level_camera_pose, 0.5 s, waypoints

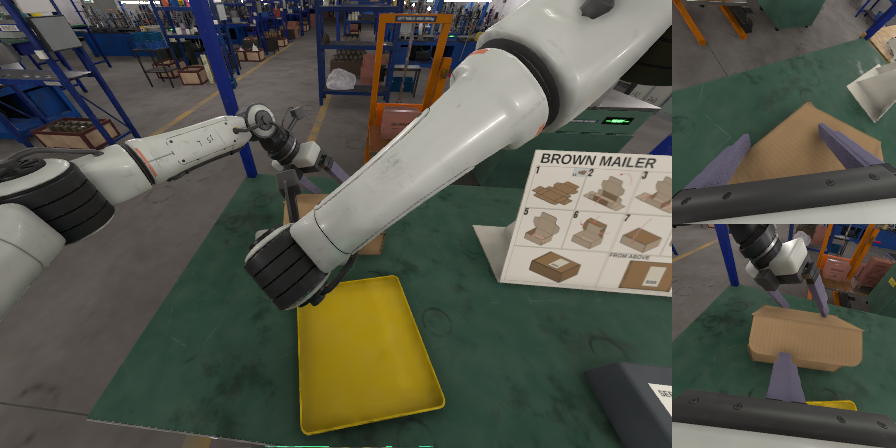R -44 348 305, -1 68 73, 100 0 1, 0. L -6 379 494, 58 79 20, 75 -42 -51, 125. Base. Head 0 46. Camera 484, 0 72 70, 100 0 0
R489587326499568573600500501000 L499595373558579520575458449125 B500500500 E500500

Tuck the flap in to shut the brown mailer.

R489592335499565576600500501000 L499595372558580519575457450124 E500499
